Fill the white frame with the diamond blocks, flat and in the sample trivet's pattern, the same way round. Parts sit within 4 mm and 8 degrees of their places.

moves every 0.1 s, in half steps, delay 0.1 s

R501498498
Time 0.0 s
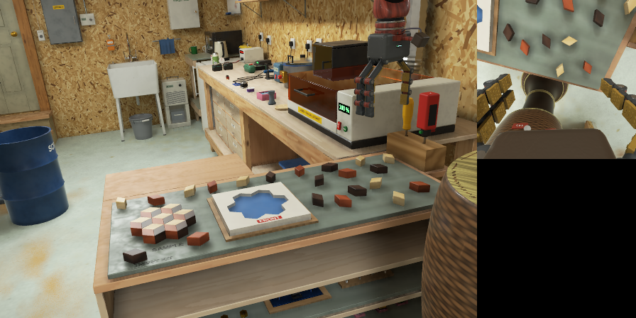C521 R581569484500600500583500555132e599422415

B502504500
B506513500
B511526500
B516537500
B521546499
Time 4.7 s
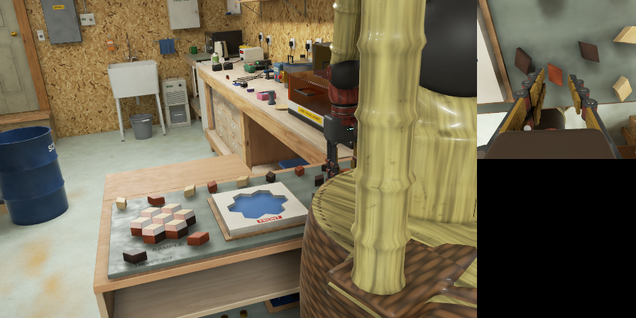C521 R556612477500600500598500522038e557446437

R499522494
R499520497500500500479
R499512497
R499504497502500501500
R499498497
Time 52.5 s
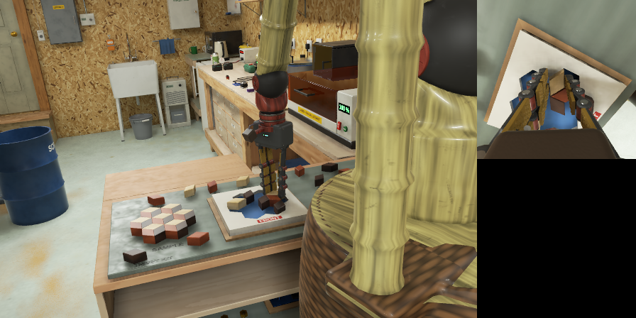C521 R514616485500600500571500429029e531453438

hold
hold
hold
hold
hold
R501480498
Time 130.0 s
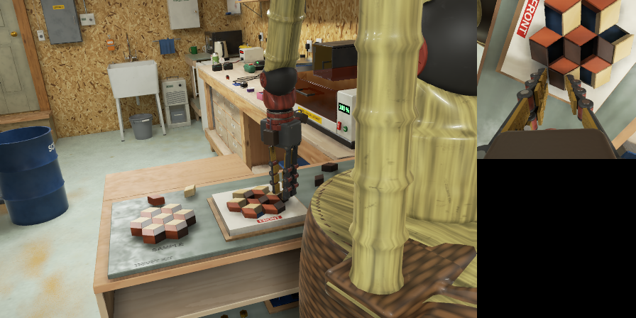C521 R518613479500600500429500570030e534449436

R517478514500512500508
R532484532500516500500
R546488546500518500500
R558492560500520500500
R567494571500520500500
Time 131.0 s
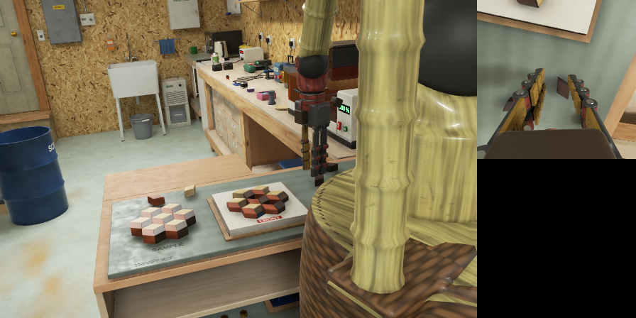C521 R542610506499600499454500589038e549454447

R519506518501512498500
hold
R501498498
R499496497503500499500
hold
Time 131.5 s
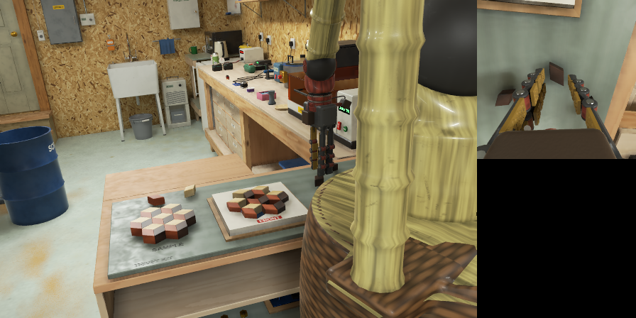C521 R547613511500600499462501592038e552457450

hold
R498506496
R497516498500502500500
R497520498
R498518499500500500479
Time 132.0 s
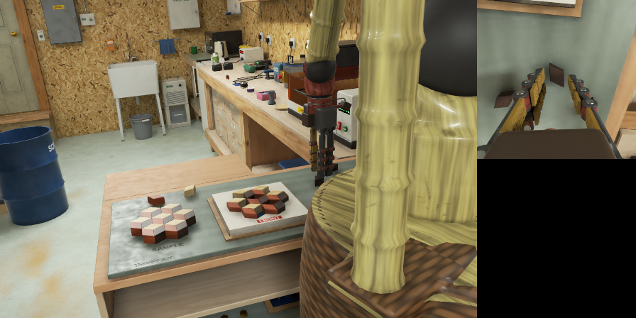C521 R547615511500600500462500593038e552459451

R499512497
hold
R499496497
hold
hold
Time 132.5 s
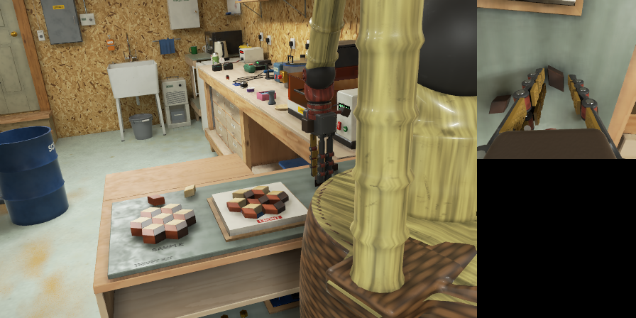C521 R547618511500600500462500593037e552461452

hold
hold
hold
R499480497
R498462496500500500490
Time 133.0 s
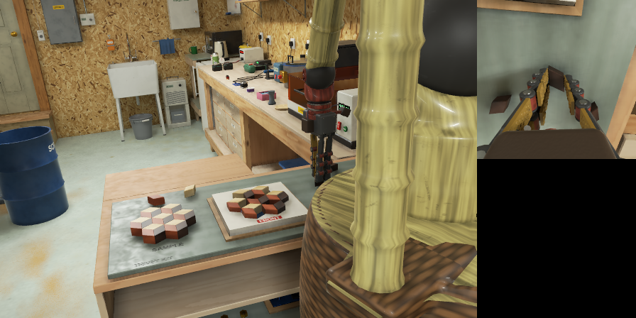C521 R546618511500600500462500593024e552461452

R490450490500496500500
R478450482500490500500
R459460474500484500500
R442472464498480499500
R424484455498478499500
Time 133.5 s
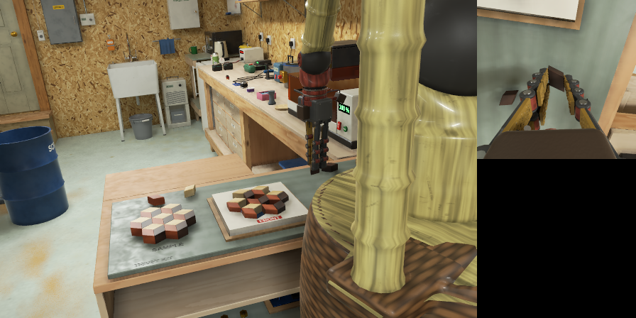C521 R542607508500600500456500590024e549453446

R413490450500478500500
R408498446502480501500
R411502446499480502500
R424504452499478502500
R437506461499480502500
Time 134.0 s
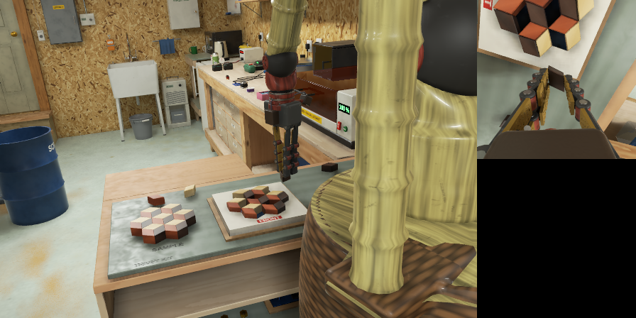C521 R519606495501600500439500579024e536449439

R458506473499484502500
R477502484499488502500
R491500492
hold
hold
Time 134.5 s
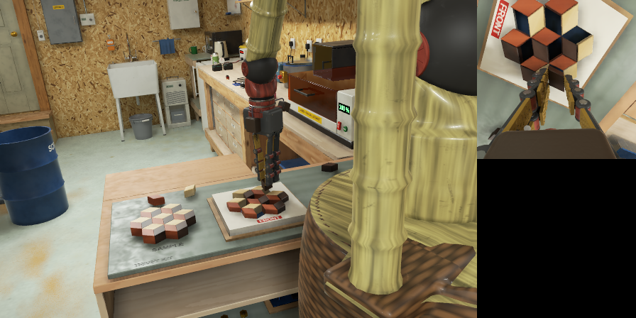C521 R508608489501600500429501570024e530449437

hold
R501502498
R501508498501498503500
R501512498
R503514499
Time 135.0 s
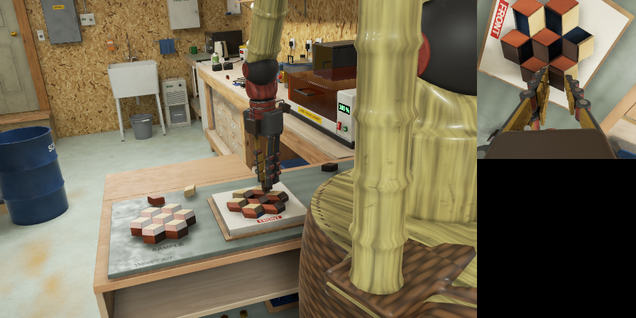C521 R508609489500600500428500570024e530450437

R501512498
R499510497
R499506497
R502504497
hold
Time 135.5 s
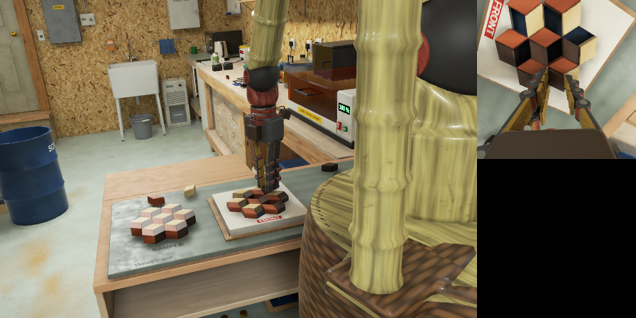C521 R508613489499600500428500570024e529453439

R501498498
hold
hold
R501498498500500500510
R501498498500500500505
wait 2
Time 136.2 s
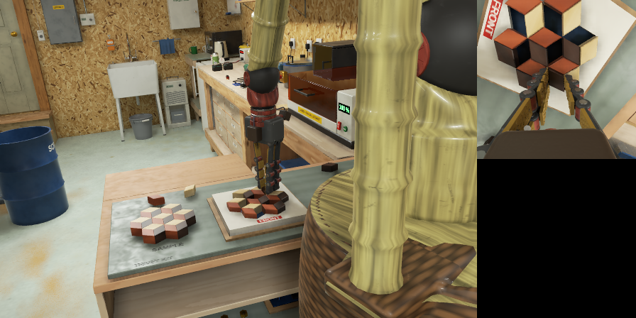C521 R508613489499600500428500570025e529453439

hold
hold
hold
hold
R501488498
R503480499
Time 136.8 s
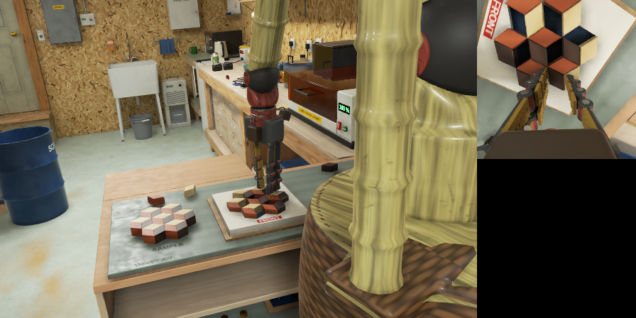C521 R508613489499600500428500570029e529453439

R511478505
R524478512500500500508
R541482526
R556486539
R575492550
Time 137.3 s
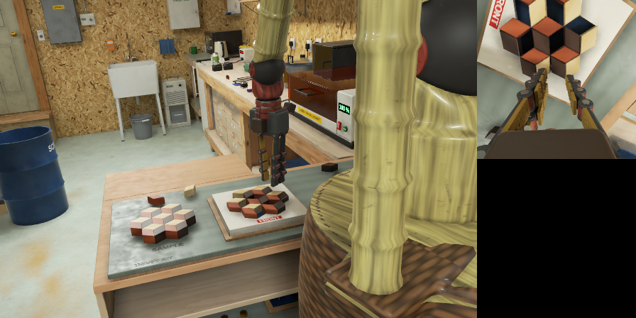C521 R513609492499600500428500570030e533450439

R587494558501498498500
R591496561
R591496558
R591496558
R589496557
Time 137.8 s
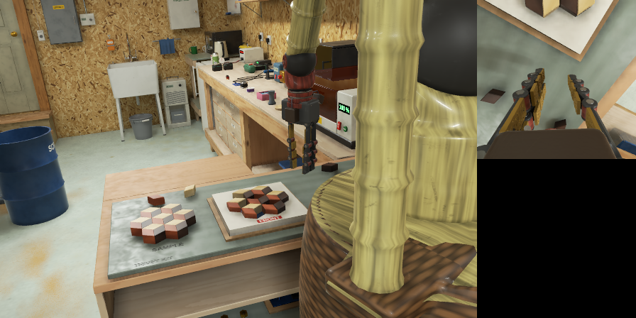C521 R535608508499600500428500569037e546454446

R588498559501498498500
R588496559
R588496559
R588496559
R588500559
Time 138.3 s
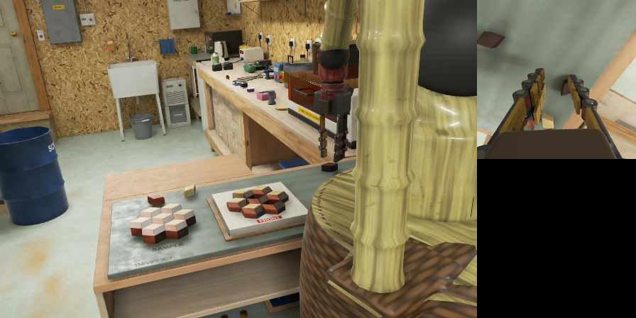C521 R560608525499600499427500568037e560461454

R585506557
R576512548501498498500
R561514538
R541510526
R523504516
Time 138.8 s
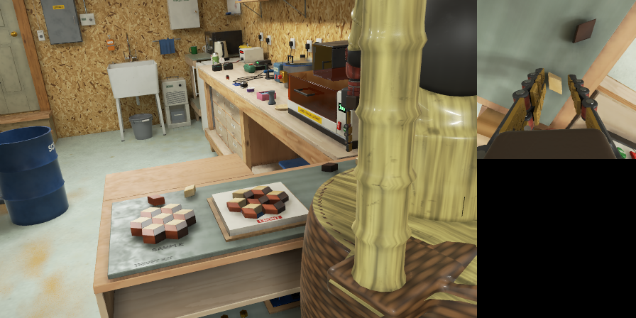C521 R582612540499600499426500568037e572472461

R509500504
R502498497501500498500
hold
hold
hold
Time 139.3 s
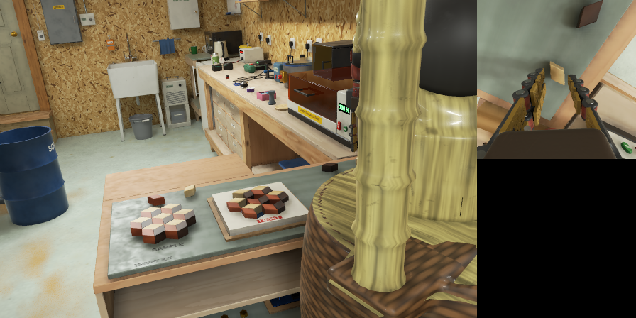C521 R585613543500600500426500568037e573475463

hold
R498496496
hold
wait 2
R497506498
R494518498500498500500
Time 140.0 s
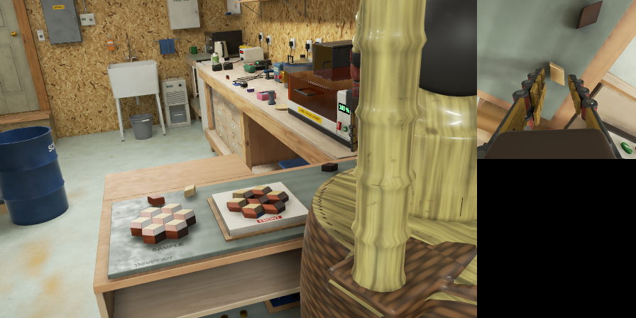C521 R585613542500600500426500568037e573475462

R496522499
R498518499501500498479
R499510497
R498502496
R499496497
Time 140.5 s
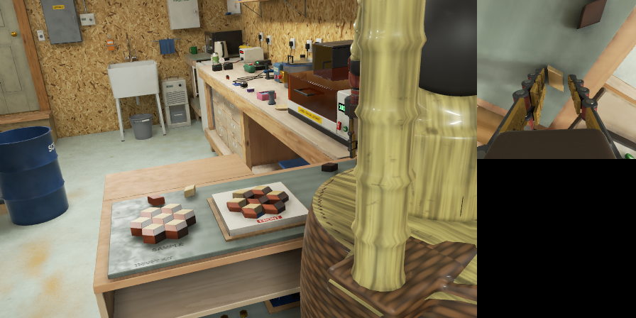C521 R584618543500600499426501567037e573478464

hold
hold
hold
hold
hold
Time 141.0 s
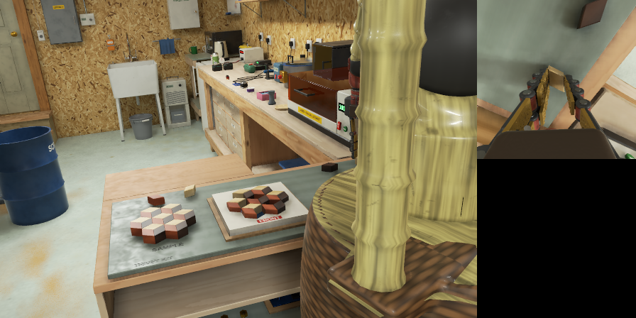C521 R584618543500600500426501567025e573478464

R499480497
R498462496
R491448489500506500500
R480450476499514502500
R465458466500522500500
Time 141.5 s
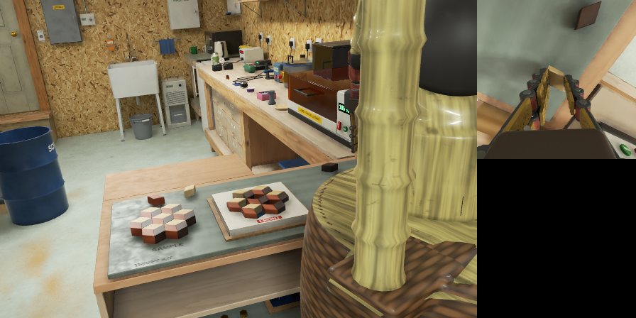C521 R583612542500600500427500569024e572473462

R451470451500526500500
R436482438500528500500
R427490430499528502500
R423494425499528502500
R422496426499528502500
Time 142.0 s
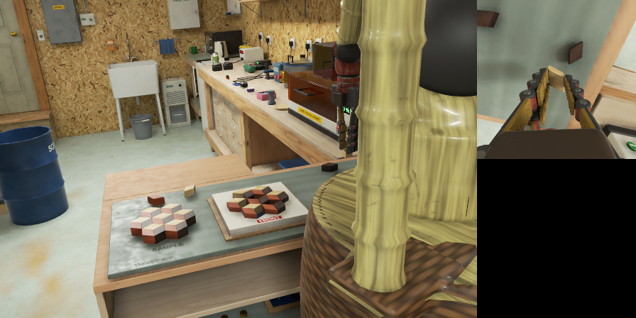C521 R569606528500600500446500584024e564460454

R423496425497528501500
R423496425497528501500
R423498425499528502500
R423498425499528502500
R422496426499528502500
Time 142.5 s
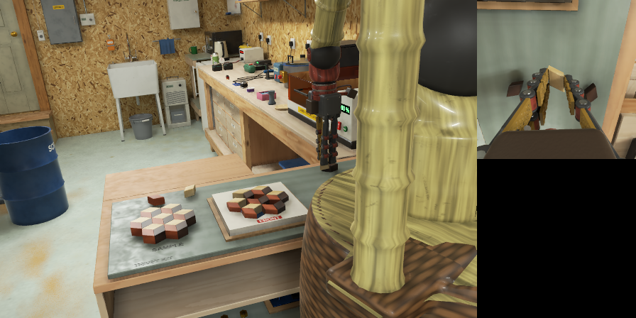C521 R548605508501600500470500595024e553452445

R422496426499528502500
R423498425499528502500
R422498424499526502500
R420500425499526502500
R424502428499528502500
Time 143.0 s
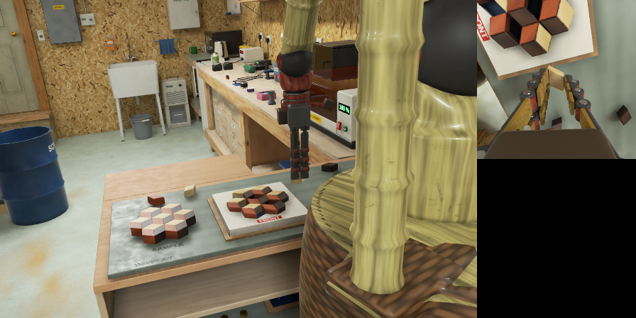C521 R527605488501600500497500600024e540446435

R435506436499528502500
R446506448499526502500
R463504465499522502500
R480502479499516502500
R492500490499508502500
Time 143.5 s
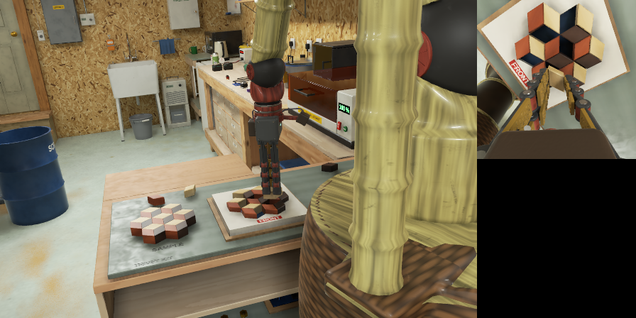C521 R510607472501600500521500598024e530444428

hold
hold
hold
hold
hold
R504498501
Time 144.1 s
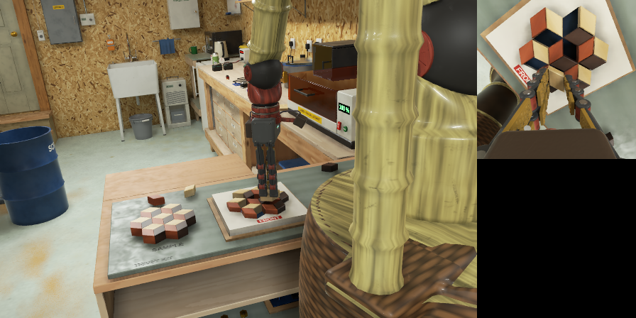C521 R509607471500600500525500597024e530444428

hold
hold
hold
R501502498
R502508497
R502512497
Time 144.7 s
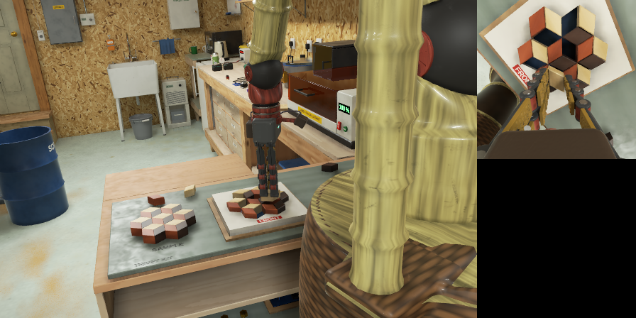C521 R510608472500600500525500597024e530445429

R501514498
R500512500
R501510498
R501506498
R501504498
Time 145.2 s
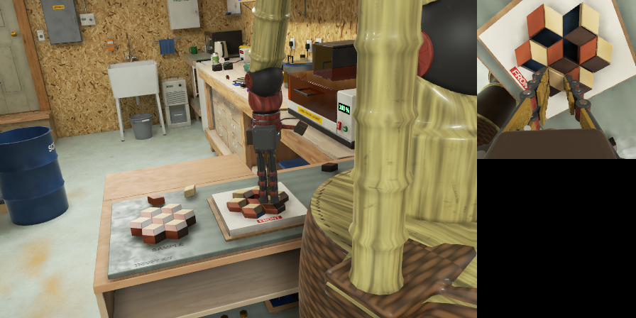C521 R510612471500600499525500597024e529448431

R503502499
hold
hold
R501496498
R501496498500502500510
R501496498500502500505
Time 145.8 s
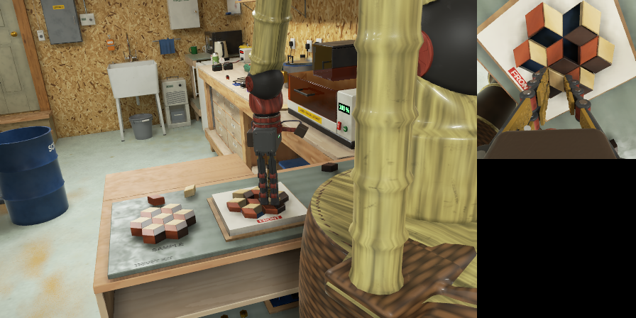C521 R510613471500600500525500597024e528448431

hold
hold
hold
hold
hold
